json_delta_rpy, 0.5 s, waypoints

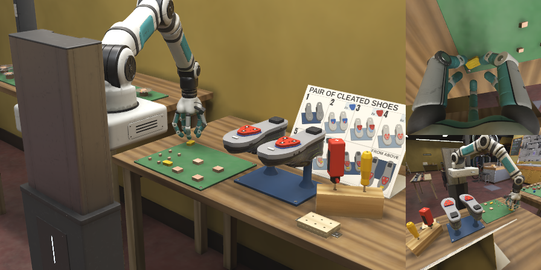R 635 299 48, 0 0 -100, -35 94 0, 49, tips 0 -32 147, 30 -10 146, 19 26 146, -19 27 147, -31 -10 147. Base. Camera -801 -1197 809, 66 66 -35, 70 -71 -2

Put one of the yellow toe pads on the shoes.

{"arm": {"position": {"x": 1.0, "y": -0.1, "z": -31.2}, "thumb": {"thumb_x": 0.0, "thumb_y": -0.7, "thumb_z": -0.2}, "index": {"index_x": -0.3, "index_y": 0.0, "index_z": -0.1}, "middle": {"middle_x": 0.1, "middle_y": 0.1, "middle_z": 0.0}, "ring": {"ring_x": 0.0, "ring_y": 0.3, "ring_z": 0.1}, "little": {"little_x": -0.5, "little_y": 0.0, "little_z": 0.1}}}
